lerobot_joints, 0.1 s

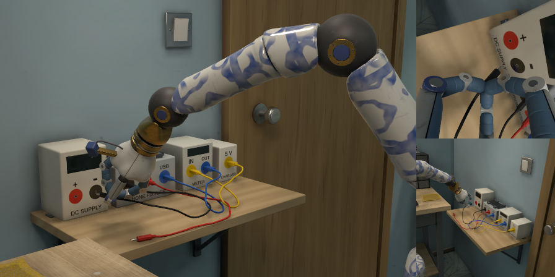R joints -49 29 -24 91 -4 26 84, 627 288 61, 61 12 -78, 55 -78 31, 1, tips 0 -9 133, 5 3 130, -8 6 133. Torso joints 382. Base. Camera -285 869 398, 72 -67 -20, -68 -73 0
{"j1.pos": -49.3, "j2.pos": 28.5, "j3.pos": -23.8, "j4.pos": 90.9, "j5.pos": -3.5, "j6.pos": 26.3, "j7.pos": 83.7, "grip.pos": 0, "thumb_x.pos": 0.0, "thumb_y.pos": -8.9, "thumb_z.pos": 133.0, "index_x.pos": 5.3, "index_y.pos": 3.3, "index_z.pos": 130.5, "middle_x.pos": -7.6, "middle_y.pos": 6.2, "middle_z.pos": 133.4, "t1.pos": 382.1, "forward.pos": 0.0, "left.pos": 0.0, "turn_left.pos": 0.0}

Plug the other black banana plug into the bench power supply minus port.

{"j1.pos": -53.7, "j2.pos": 32.2, "j3.pos": -30.1, "j4.pos": 88.1, "j5.pos": -4.9, "j6.pos": 28.3, "j7.pos": 92.9, "grip.pos": 0, "thumb_x.pos": 0.0, "thumb_y.pos": -1.9, "thumb_z.pos": 128.0, "index_x.pos": 0.3, "index_y.pos": 0.3, "index_z.pos": 126.5, "middle_x.pos": 0.4, "middle_y.pos": -0.8, "middle_z.pos": 126.4, "t1.pos": 382.1, "forward.pos": 0.1, "left.pos": 0.0, "turn_left.pos": 0.0}
